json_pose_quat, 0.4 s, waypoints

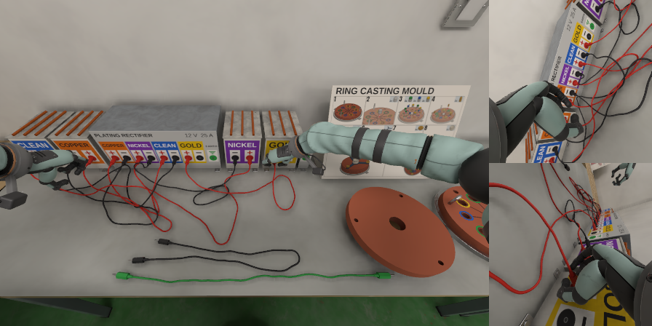R 623 -100 45, 40 0 -91, -1 100 0, 11, tips 14 23 91, 14 56 91, 6 37 62. L 468 412 161, 11 27 -96, -93 37 0, 9, tips 15 -24 91, 15 -55 91, 6 -37 62. Base. Head 0 34. Camera 184 1 507, 70 0 -72, 0 -100 0
{"right": {"position": [0.623, -0.100, 0.045], "rotation": [0.207, -0.003, 0.978, -0.001], "gripper": 0.011, "thumb": [0.014, 0.023, 0.091], "index": [0.014, 0.056, 0.091], "middle": [0.006, 0.037, 0.062]}, "left": {"position": [0.468, 0.412, 0.161], "rotation": [0.122, -0.557, 0.817, 0.083], "gripper": 0.009, "thumb": [0.015, -0.024, 0.091], "index": [0.015, -0.055, 0.091], "middle": [0.006, -0.037, 0.062]}, "base": [0.000, 0.000, 0.000], "head": [0.000, 0.600]}

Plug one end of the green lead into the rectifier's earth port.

{"right": {"position": [0.600, -0.105, 0.077], "rotation": [0.206, 0.010, 0.978, -0.004], "gripper": 0.009, "thumb": [0.014, 0.024, 0.091], "index": [0.015, 0.055, 0.091]}, "left": {"position": [0.468, 0.411, 0.161], "index": [0.014, -0.054, 0.091]}}
